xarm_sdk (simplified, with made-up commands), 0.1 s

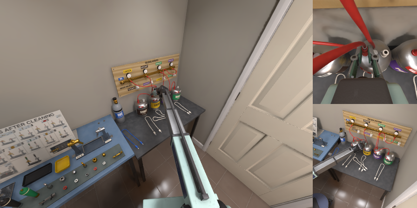R 1050 146 218, 65 45 -61, 57 -82 1, 15. Head -4 38. Camera 41 165 865, 78 -5 -62, -6 -100 0
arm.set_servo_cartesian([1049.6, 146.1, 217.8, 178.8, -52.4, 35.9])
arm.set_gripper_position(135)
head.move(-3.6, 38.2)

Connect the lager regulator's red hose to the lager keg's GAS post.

arm.set_servo_cartesian([1049.8, 146.0, 218.8, 178.7, -52.4, 36.0])
arm.set_gripper_position(322)
head.move(-3.8, 38.3)
